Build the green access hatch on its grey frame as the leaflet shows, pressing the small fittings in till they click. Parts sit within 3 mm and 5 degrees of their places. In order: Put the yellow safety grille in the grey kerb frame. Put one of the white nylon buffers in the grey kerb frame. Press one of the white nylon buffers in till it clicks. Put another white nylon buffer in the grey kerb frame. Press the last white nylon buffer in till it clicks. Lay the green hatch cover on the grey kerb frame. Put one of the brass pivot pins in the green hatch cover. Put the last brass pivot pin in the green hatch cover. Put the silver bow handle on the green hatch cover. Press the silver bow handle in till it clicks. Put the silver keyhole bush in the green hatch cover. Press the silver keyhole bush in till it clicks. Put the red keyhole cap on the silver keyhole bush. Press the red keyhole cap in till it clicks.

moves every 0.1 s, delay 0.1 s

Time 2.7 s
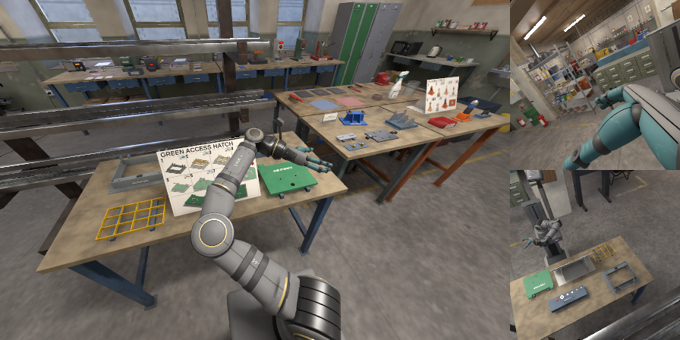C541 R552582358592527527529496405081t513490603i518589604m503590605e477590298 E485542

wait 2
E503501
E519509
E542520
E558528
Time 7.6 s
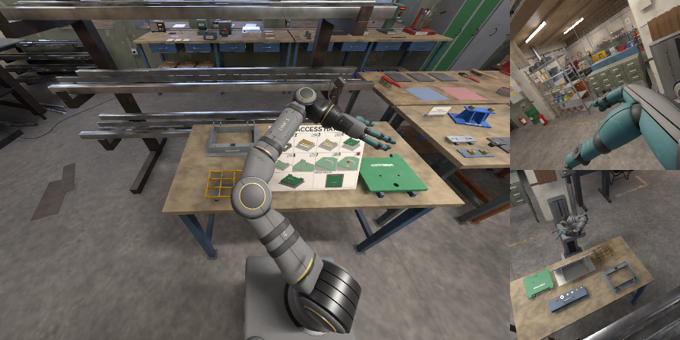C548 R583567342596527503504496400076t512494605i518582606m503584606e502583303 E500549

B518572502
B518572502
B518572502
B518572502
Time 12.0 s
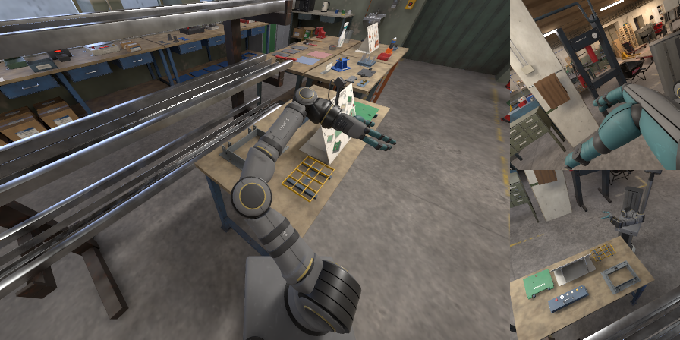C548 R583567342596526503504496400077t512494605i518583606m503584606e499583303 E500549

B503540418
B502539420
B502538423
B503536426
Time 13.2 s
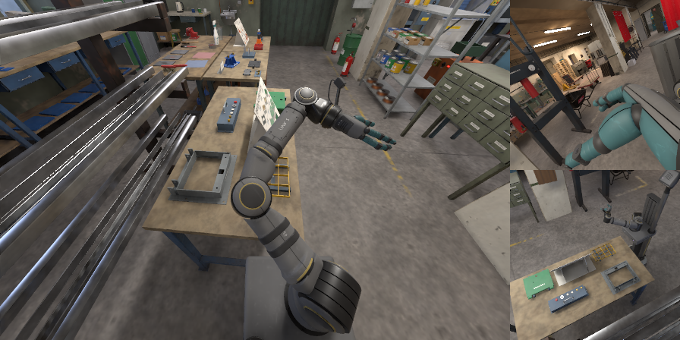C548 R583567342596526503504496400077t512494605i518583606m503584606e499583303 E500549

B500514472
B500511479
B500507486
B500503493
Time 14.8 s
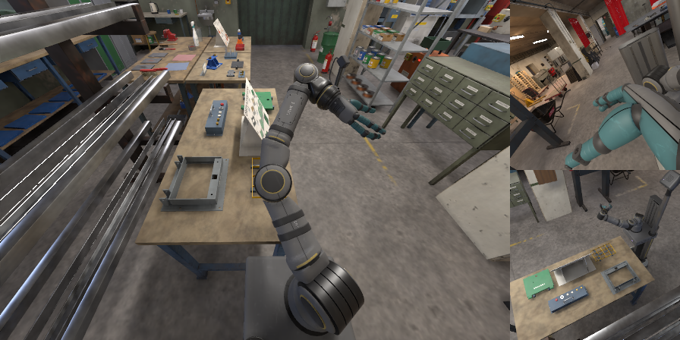C548 R577560345595526485481511402077t512494605i518583606m503584606e513585315 E500549

hold
R501500500
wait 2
R502499501499498502500
R503498502499495505500
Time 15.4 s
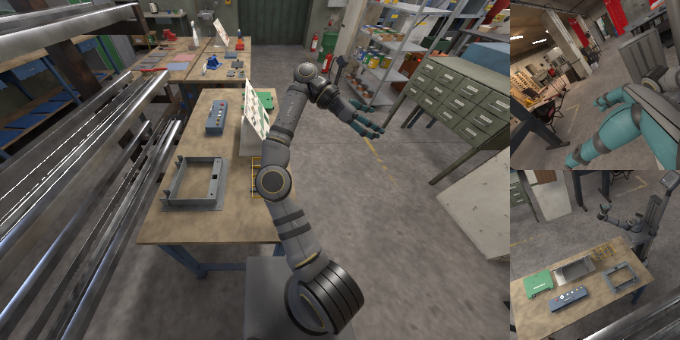C548 R577560346595526484481511402077t512494605i518583606m503584606e514587316 E500549

R505497503498490509500
R507496504497485513500
R509496506495479517500
R509495510494473521500e490481484
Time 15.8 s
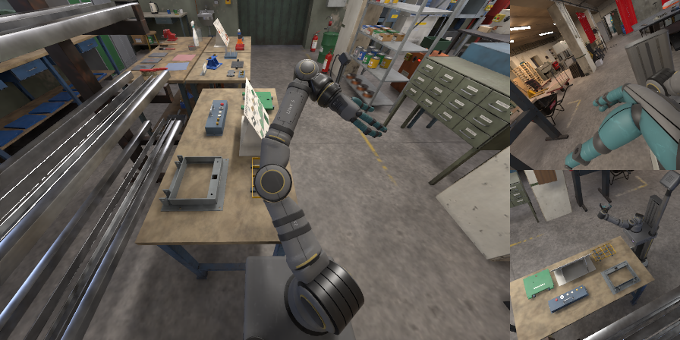C548 R578559347594534492489507401077t512494605i518583606m503584606e513584314 E500549

R509496513492467523500
R508497518491461524500
R505499522490455524500e490471471
R501500527489449524500e493469467
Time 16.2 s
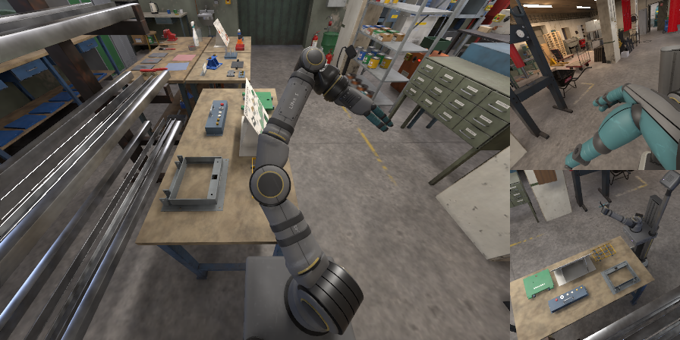C548 R581559352580557519523501403077t512494605i518583606m503584606e509577308 E500549

R496501531489443522500e496467463
R491503534490438519500e500465459
R484504537492434514500e505465456
R477505540495431510500e511465455
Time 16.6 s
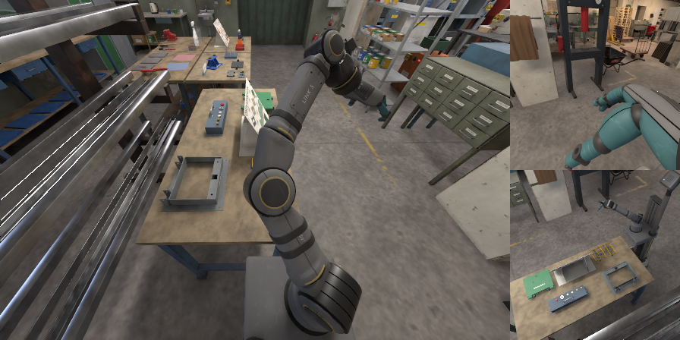C548 R579560362540578548575503434077t512494605i518583606m503584606e508567297 E500549

R470505541498429505500e518466455
R464506540503430500500e526467456
R459508538508432496500e533470458
R455511536513436492500e540474462
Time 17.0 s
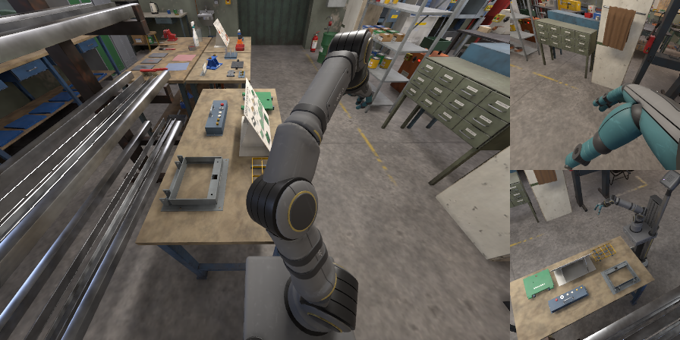C548 R568562376489582556599509507077t512494605i518583606m503584606e513555283 E500549

R452514534517441490500e546478468
R450519531519448488500e551482476
R449525528520455486500e555487484
R447533524520462485500
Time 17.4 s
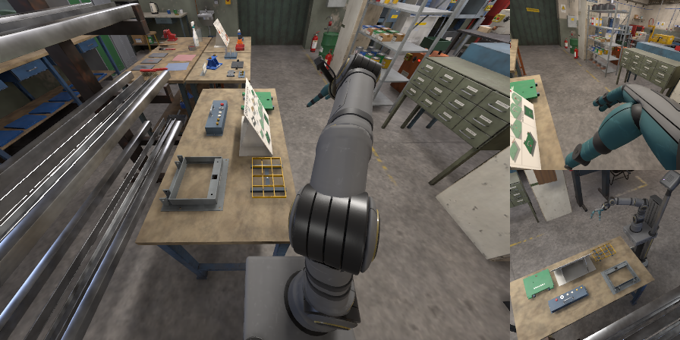C548 R551566387459577550571493570077t512494605i518583606m503584606e526547272 E500549

R445542520519468484500
R443551514516474483500
R441560507511479482500
R441564500507482480500e548512525
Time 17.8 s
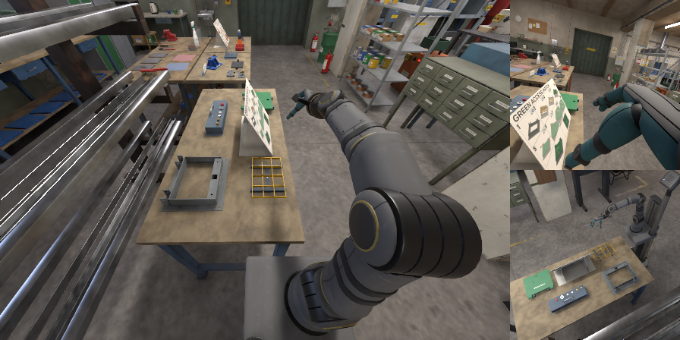C548 R533578394453574548535466587077t512494605i518583606m503584606e545546271 E500549

R446564494503486480500e541516529
R459558492499491481500e535518530
R478550494494497483500e529519529
R496541497490502486500e523518526
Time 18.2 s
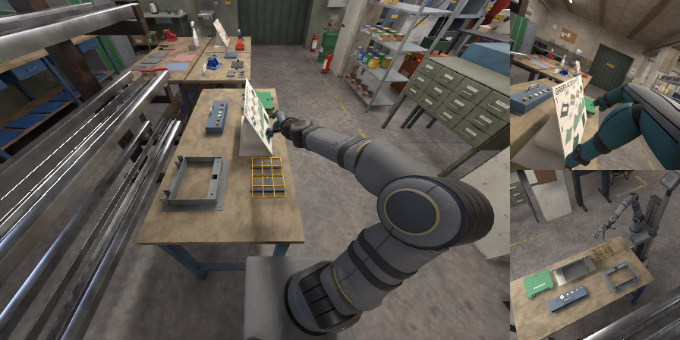C548 R516599393462581546512455589077t512494605i518583606m503584606e560550279 E500549

R508537498486505489500e519517522
R513535496482506492500e516516519
R513535492479504494500
R509534488478501495500
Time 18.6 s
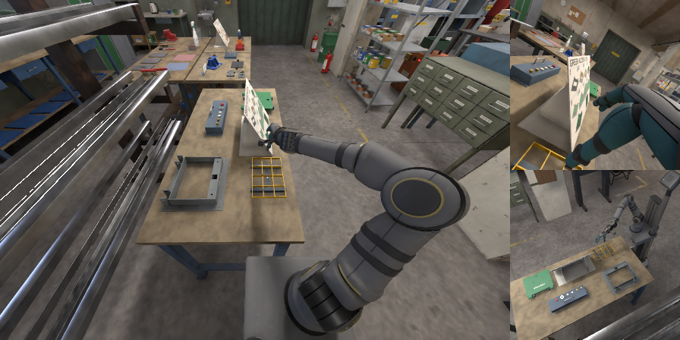C548 R516612392475590535510466594077t512494605i518583606m503584606e567556287 E500549

R504532484478497496500e511514514
R499528481479495497500e509512513
R496524481481494499500e507511511
R495519482483493500500e506510509
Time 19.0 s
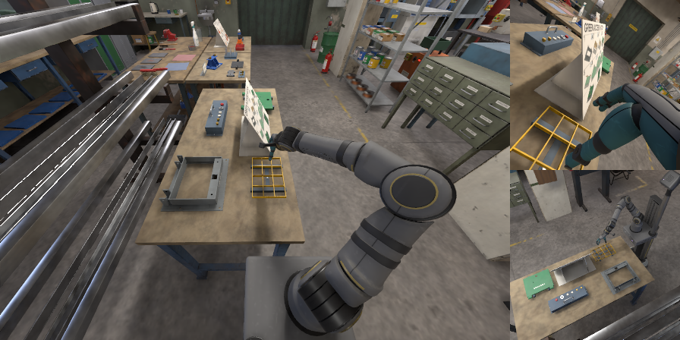C548 R518623386480597512508490599077t512494605i518583606m503584606e571561292 E500549

R495515484486494500500e505508508
R495511487489494501500e504506506
R496507491493496501500e502504504
hold
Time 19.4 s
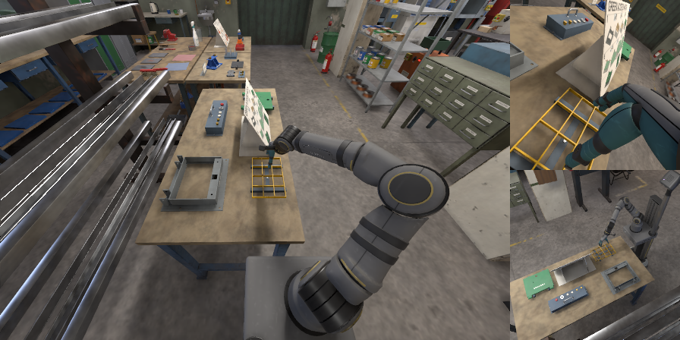C548 R516629380480598493501507600077t512494605i518583606m503584606e572564295 E500549

hold
hold
R500501500
R500509500
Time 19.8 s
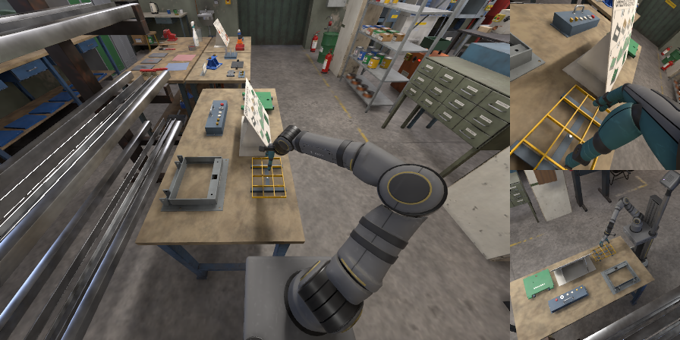C548 R516630379479597490499510599077t512494605i518583606m503584606e572564295 E500549

R500519500
R501531500
R501539500
R501539500
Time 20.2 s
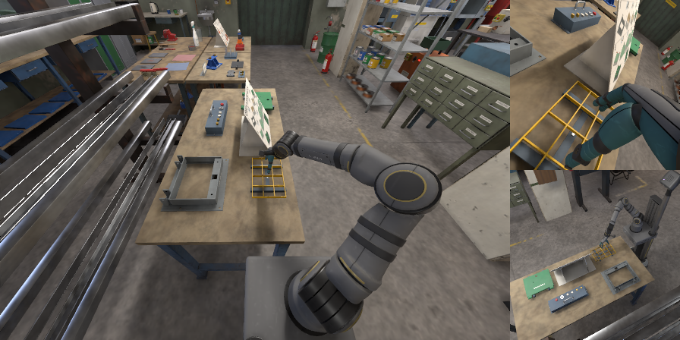C548 R516637379479597490499510599077t512494605i518583606m503584606e572565296 E500549

R500533500
R500521500
R500511500
hold
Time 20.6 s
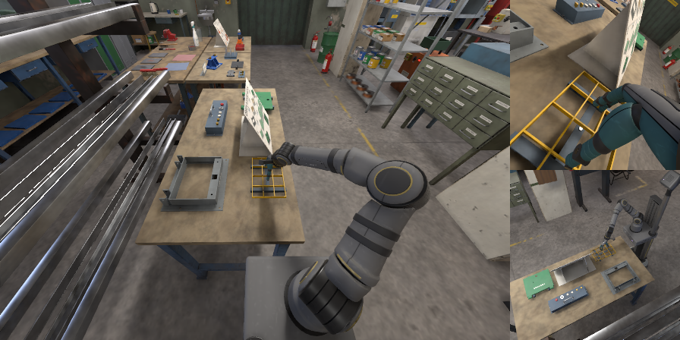C548 R516647379479597490499510599077t512494605i518583606m503584606e571567300 E500549

hold
hold
hold
R501505498
R503511497
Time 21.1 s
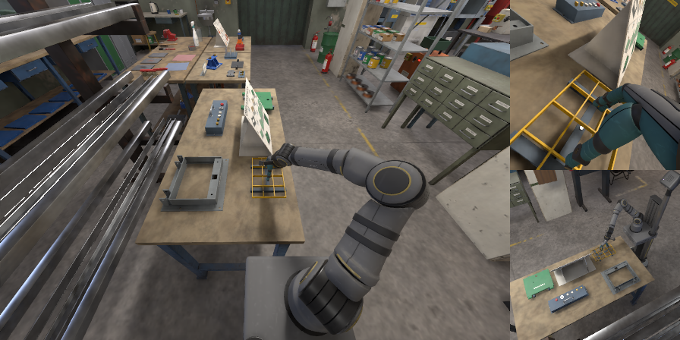C548 R516648379479597490499510599077t512494605i518583606m503584606e571568300 E500549

R504520494
R504526493
R503527494500500499500
R502524497
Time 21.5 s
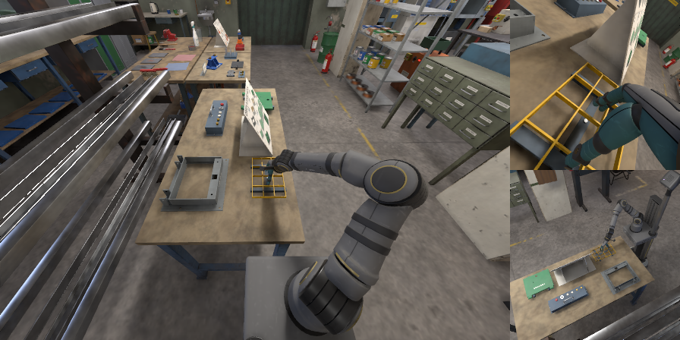C548 R517655377479597490499510599077t512494605i518583606m503584606e571568301 E500549

R501519499
R501514500
R501509500
R501506500
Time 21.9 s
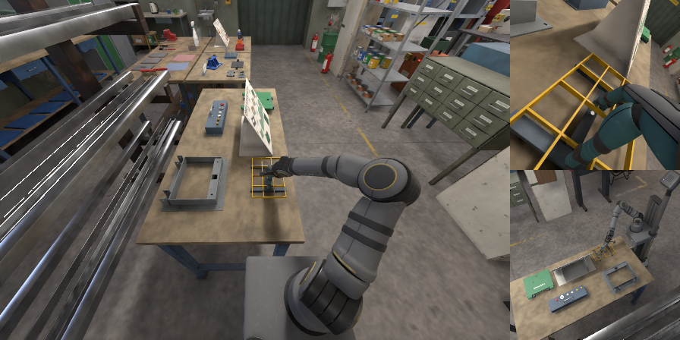C548 R517661377480597490499510599077t512494605i518583606m503584606e570569303 E500549

R500504500
hold
hold
hold
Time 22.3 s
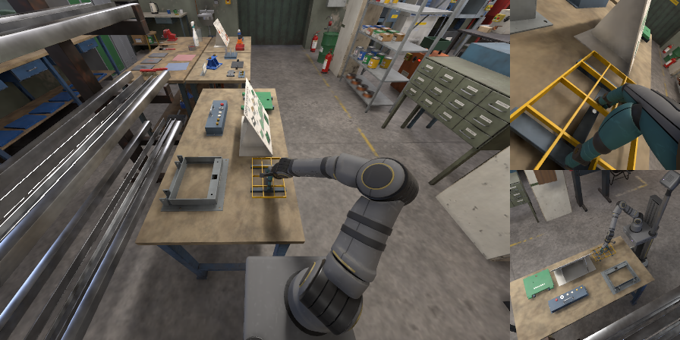C548 R517662377480597490499510599077t512494605i518584606m503584606e569570304 E500549

Rt500502500m500498500
Rt500508500i500496499m500492500
Rt500511500i500492499m500489500
Rt500510500i500492499m500489500
Rt500510500i500498500m500492500
Rt500507500i500496500m500499499
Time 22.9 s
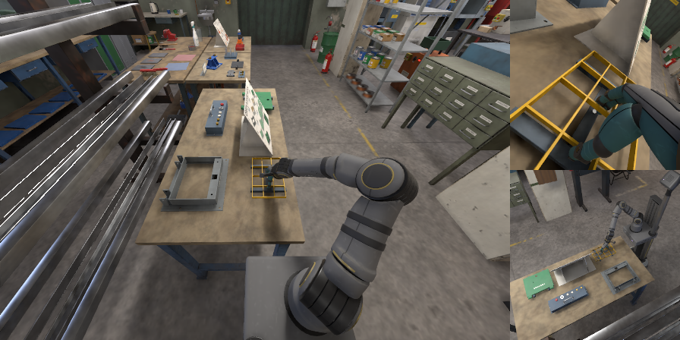C548 R517662377480597490499510599062t513502605i518577605m503576606e569570304 E500549

Rt501525498i500485500m500494499
Rt503540492i499473498m500487498
Rt503546489i499471497m500485498
Rt504547487i499469495m500483497
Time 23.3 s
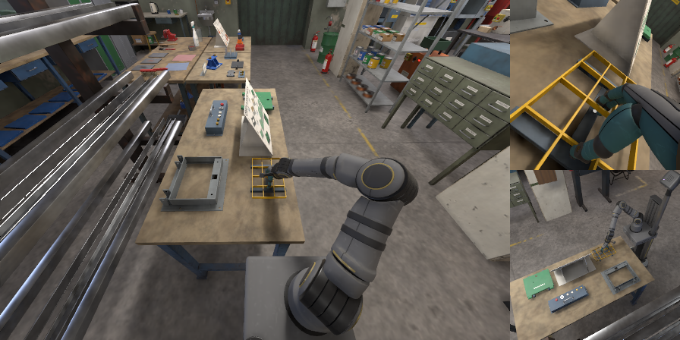C548 R517662376480597489499511599058t513504605i518575606m503574605e569570304 E500549

hold
Rm501485497
hold
hold
R501497502
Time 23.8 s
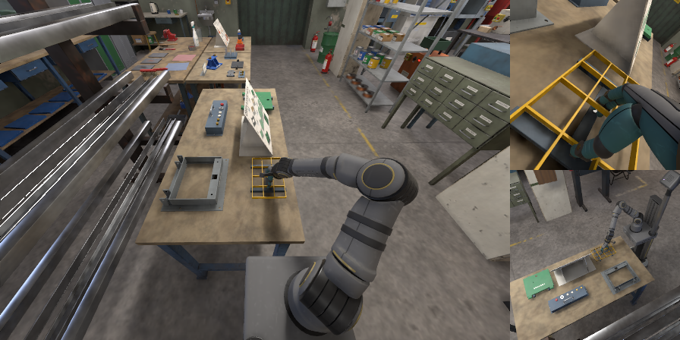C548 R517662376480597489499511599057t513504605i517575606m503572605e570570304 E500549

R501495502
R500489501501500500500
R499483500
R494477499
R486472499
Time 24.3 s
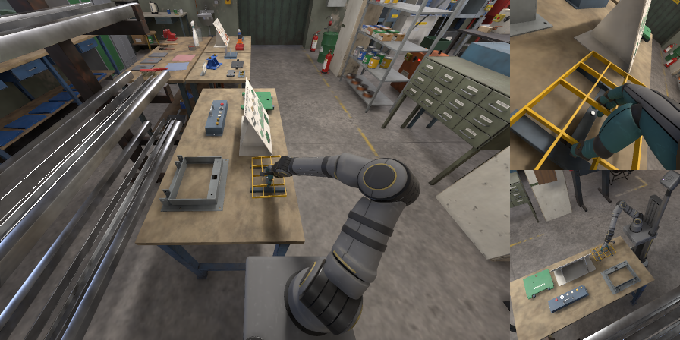C548 R517660376480597489499511599056t513506605i517576605m503571605e570569303 E500549

R468474499500500501500i500467494m501490498
R451479498499500501500
R439485497
R434488497499500501500t505543487i498469495m500491498
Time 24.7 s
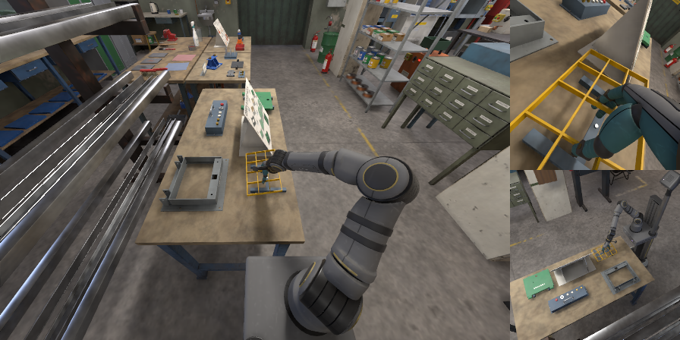C548 R508653376479597489499512599053t512506605i519575605m504569605e566567303 E500549

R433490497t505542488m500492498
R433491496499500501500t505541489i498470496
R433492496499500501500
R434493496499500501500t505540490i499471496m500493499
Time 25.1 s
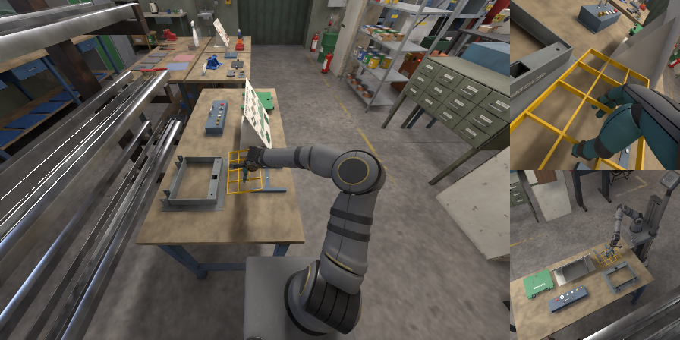C548 R486650375479597487499513599053t511506605i518576605m504568605e555569310 E500549

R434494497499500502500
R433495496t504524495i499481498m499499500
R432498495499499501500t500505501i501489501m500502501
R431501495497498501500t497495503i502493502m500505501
